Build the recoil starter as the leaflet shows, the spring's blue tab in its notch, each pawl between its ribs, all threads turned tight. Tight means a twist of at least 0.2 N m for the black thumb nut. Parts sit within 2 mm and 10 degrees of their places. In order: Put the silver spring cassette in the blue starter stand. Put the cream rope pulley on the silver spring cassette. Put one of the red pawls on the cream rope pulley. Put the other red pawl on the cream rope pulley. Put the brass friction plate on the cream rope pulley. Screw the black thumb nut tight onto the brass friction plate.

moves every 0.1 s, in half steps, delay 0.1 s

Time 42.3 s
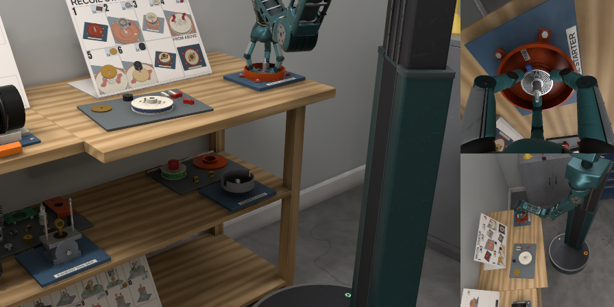C523 R530626721500600500481500402049t500466652i528516652m472516652e546581641

Ri487490495m513488494
Ri487490495m513488494
Ri487490495m513488494
Ri487490495m513488494
R500500500i487490495m513488494
Rt500513495i487490495m513488494
Ri487490495m513488494
Ri487490495m513488494
Ri488490496m512489495
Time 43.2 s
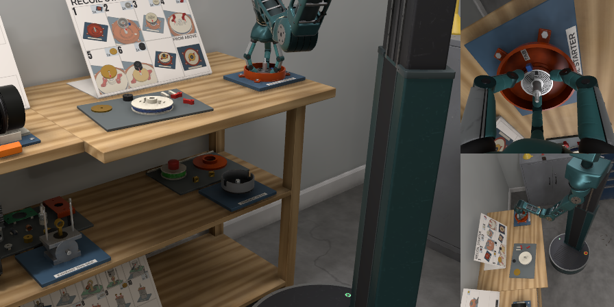C523 R530626721500600500481500402049t500466652i528516651m472516652e546581641

R500502500t500506498i494495498m506494498
R500502500500498500500t500500501i500500501m500500501
Rt500499500i501500500m499500500
R501502499500500500500t500499500i501501500m499501500
R499492499t500498499i502501499m498501499
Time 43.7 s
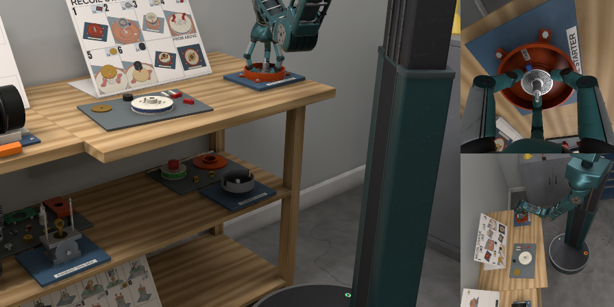C523 R530626721500600500482500402052t500464652i529517652m471517652e546581641

R499478499t500497500i503502500m498501500
R496456496t500490500i509505500m491505500
R490440487503498500500t500486501i513508501m487508501
R470436468510492501500t500483500i516509501m483510500
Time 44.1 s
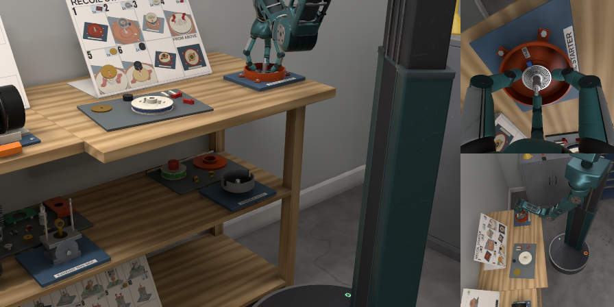C523 R530622720500600500481500402059t500461652i532519652m468519652e546580642

R447446440517486506500t500482500i517510500m483510500
R431460419523482508500t500482500i517510500m483510500
R426472410526480511500t500486500i514508500m486508500
R421480409526478511500
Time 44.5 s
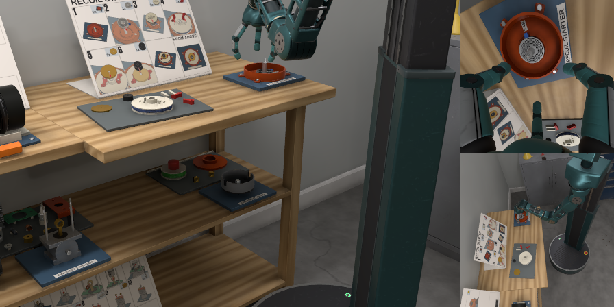C523 R520610710496599511490511401104t500439653i552530653m448530653e545585632

R421486409523476514500
R421492412517474511500
R421496412509472508500t500499500
R420496413501472504500
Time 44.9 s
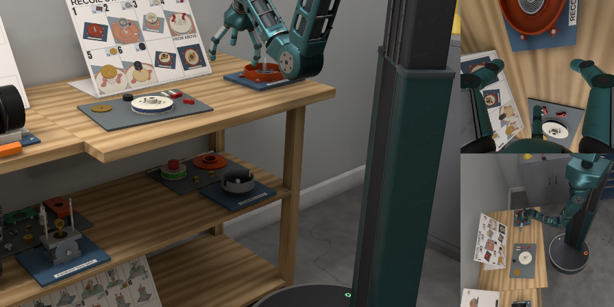C523 R504607691485595526505527404122t500431652i560535653m440535653e547592614

R420498413497472503500
R420502413496474504500
R422502414494474506500
R422504414494474506500
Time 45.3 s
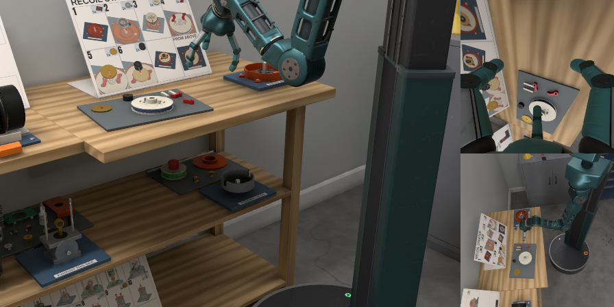C523 R487606673477595523523528407123t500430652i560535653m440535653e547593608

R422506414494474506500
R423508416496476504500
R427510420499480504500
R436512431500486503500
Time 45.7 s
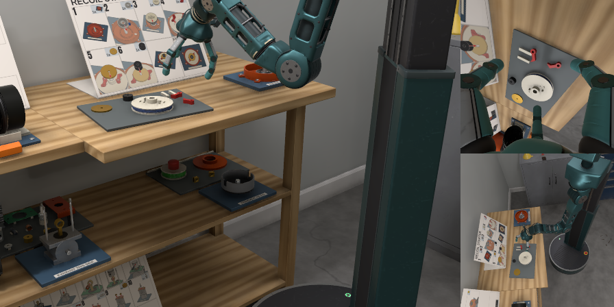C523 R470608655471594516538526411123t500430652i560535653m440535653e544593605

R449514444500490500500
R464514459500492500500
R477514475
R487510487
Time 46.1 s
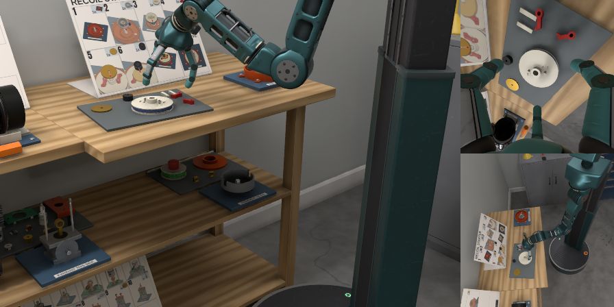C523 R459610643469594514545527415123t500430652i560535653m440535653e540592603

R494504494
hold
hold
R500502503
R493510504497500494500
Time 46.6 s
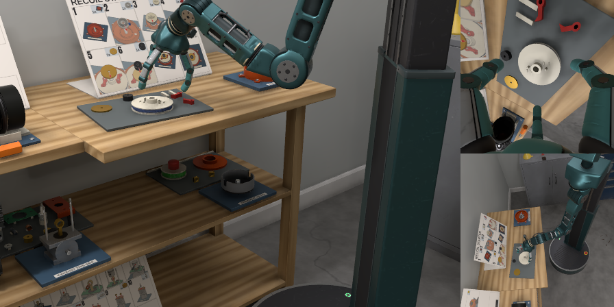C523 R457612641469594513546527415123t500430652i560535653m440535653e540592602

R486518506494502489500
R480526509491504480500
R477532509487504473500
R477538509486504469500
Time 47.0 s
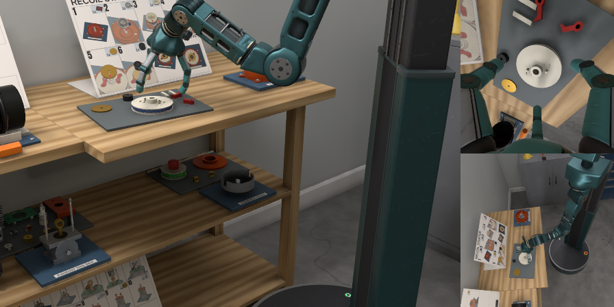C523 R455615642476597510547520414123t500430652i560535653m440535653e534590604

R480542509486506469500
R487540507490504476500
R496536504494502486500
R500530500
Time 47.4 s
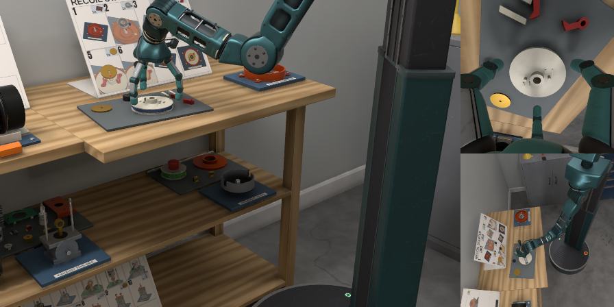C523 R451624644497600501546502411123t500430652i560535653m440535653e522585609

R500520500
hold
R500502500
hold
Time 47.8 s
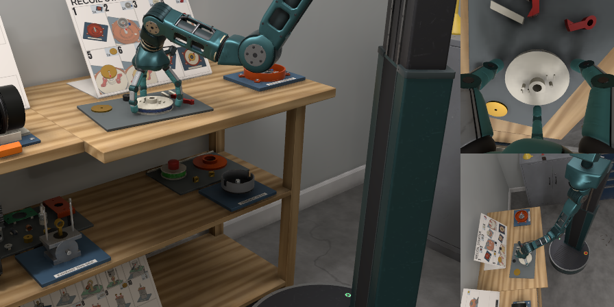C523 R452628644500600500546500411123t500430652i560535653m440535653e521584609

hold
Rt500506500i496498500m504497500
Rt500512500i491495500m509495500
Rt500503500i497498500m503498500
Rt500505501i492495501m508496501
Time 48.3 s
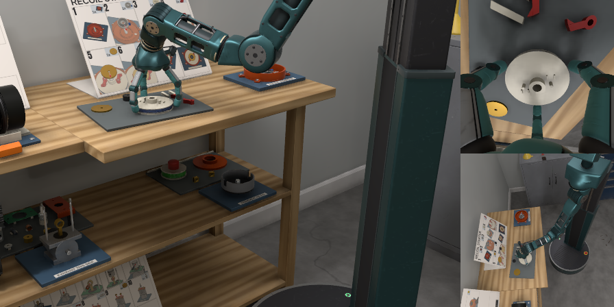C523 R452628644499600500546500411110t500437653i555532653m445532653e522584609

Rt500509501i487493501m513493501
Rt500514500i482490500m518490500
hold
Rt500513499i483490499m517490499
R500492500500502500500
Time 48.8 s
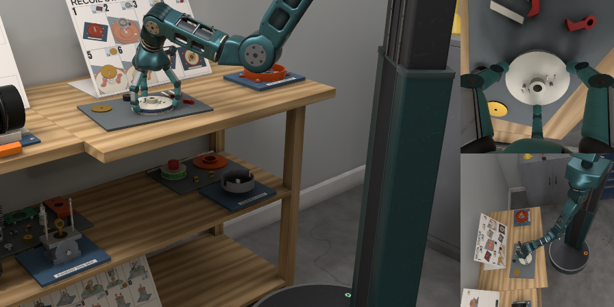C523 R452628644499600500546500411105t500439653i553530653m447531653e522584609

R500478500500504500500
R503462506501516501500
R507452513503538508500
R514450525504558516500
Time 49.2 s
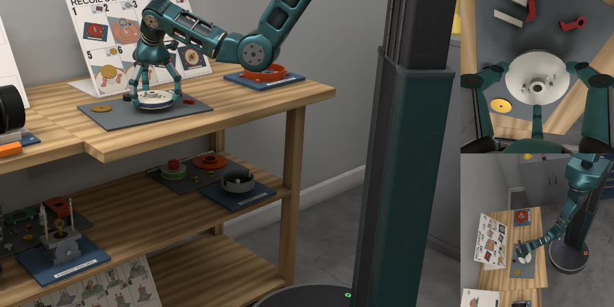C523 R452623644498600501538501408105t500439653i553530653m447531653e521584609

R522456538506572523500
R523464551503580528500
R522474555502582533500
R520480559502582535500
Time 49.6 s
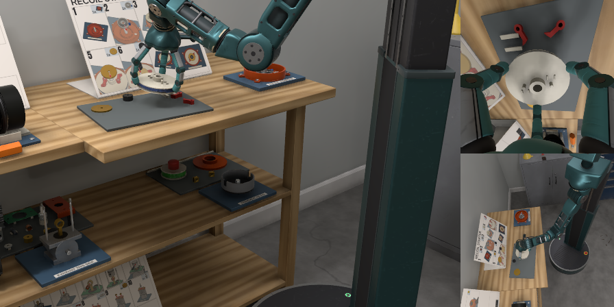C523 R456614653482598508486506401105t500439653i553530653m447531653e521584610

R520486562500582537500
R520490565498580540500
R519492566496578544500
R520494568495578545500
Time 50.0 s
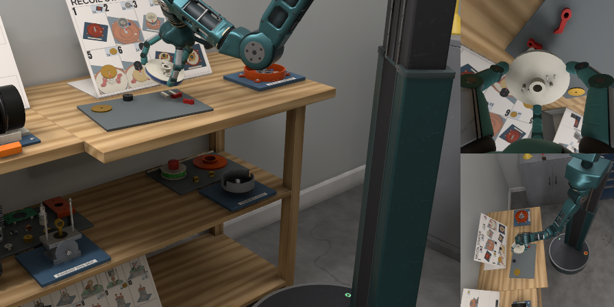C523 R459612666465591523433493426105t500439653i553530653m447531653e523584614

R522496569490576547500
R523498571488574547500
R527498572486574548500
R532498573483574551500
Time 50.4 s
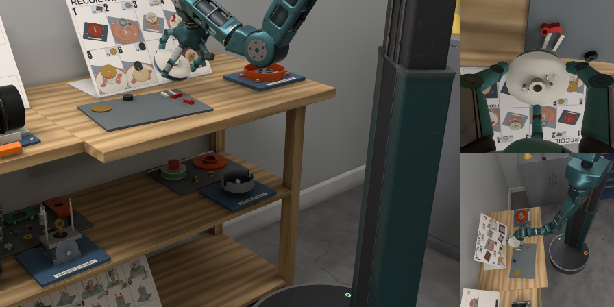C523 R464611681453579540412462472105t500439653i553530653m447531653e526584619

R536498575481572551500
R542498572476570550500
R546496570471570547500
R553496566468570544500
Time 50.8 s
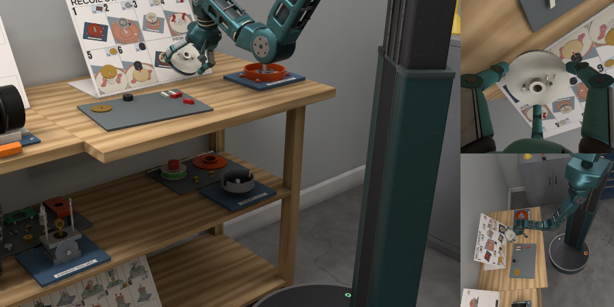C523 R472610697451568554430432523105t500439653i553530653m447531653e530584625

R559494563466570546500
R563494556468570547500
R567494549468570547500
R571494542466570546500
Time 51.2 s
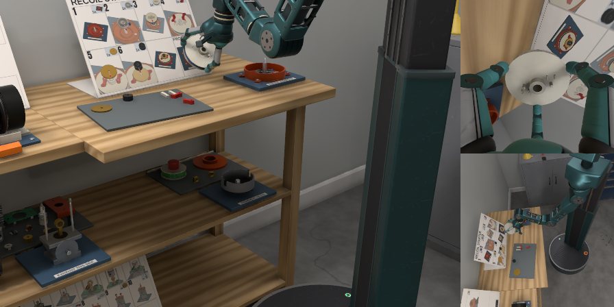C523 R484609710459567561477427565105t500439653i553530653m447531653e536582633

R572492535461570540500
R572490529456570533500
R572488523452570529500
R572490518451570524500
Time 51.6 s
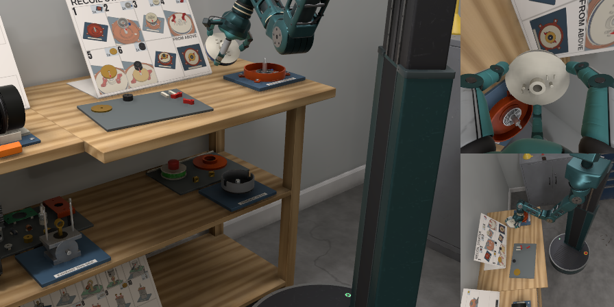C523 R500608717471575559533450580105t500439653i553530653m447531653e543582639

R572490512449570520500
R571490508449572515500
R568492505449572509500
R564496507448570505500
